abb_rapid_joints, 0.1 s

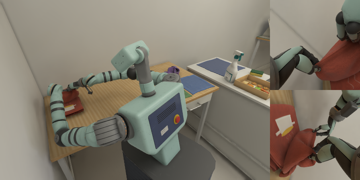R joints 101 22 -71 67 42 -46 24, 725 119 923, 76 -8 -65, 31 91 26, 1, tips 14 30 105, 18 43 106, 7 44 106. L joints 65 35 -10 83 44 -76 45, 760 236 920, 43 -6 -90, -90 1 -44, 2, tips 9 -26 105, 18 -39 105, 3 -43 107. Torso joints 130. Base. Camera -291 461 1523, 61 -58 -55, -71 -71 -4
T_ROB_R: MoveAbsJ [101.4,21.9,-71.2,66.9,41.5,-45.8,24.0], vmax, fine, tool0;
T_ROB_R: g_MoveTo 1.3;
T_ROB_R: Set_thumb [14.1,29.8,104.8];
T_ROB_R: Set_index [18.2,43.4,105.9];
T_ROB_R: Set_middle [7.5,44.1,105.5];
T_ROB_L: MoveAbsJ [65.3,35.3,-9.9,83.1,43.9,-75.8,45.2], vmax, fine, tool0;
T_ROB_L: g_MoveTo 2.3;
T_ROB_L: Set_thumb [8.7,-26.1,104.8];
T_ROB_L: Set_index [18.0,-39.5,104.6];
T_ROB_L: Set_middle [2.9,-42.7,107.2];
Set_torso [130.3];
Set_base [0.0,0.0,0.0];

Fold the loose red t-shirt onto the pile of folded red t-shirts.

T_ROB_R: MoveAbsJ [101.6,21.7,-71.5,67.3,43.0,-47.0,23.7], vmax, fine, tool0;
T_ROB_R: g_MoveTo 0.0;
T_ROB_R: Set_thumb [17.3,64.1,85.2];
T_ROB_R: Set_index [15.1,18.5,92.3];
T_ROB_R: Set_middle [4.3,32.8,99.1];
T_ROB_L: MoveAbsJ [64.9,35.4,-9.7,83.7,44.9,-77.3,45.6], vmax, fine, tool0;
T_ROB_L: g_MoveTo 0.0;
T_ROB_L: Set_thumb [17.1,-63.9,85.6];
T_ROB_L: Set_index [13.9,-17.0,90.8];
T_ROB_L: Set_middle [4.9,-26.4,97.3];
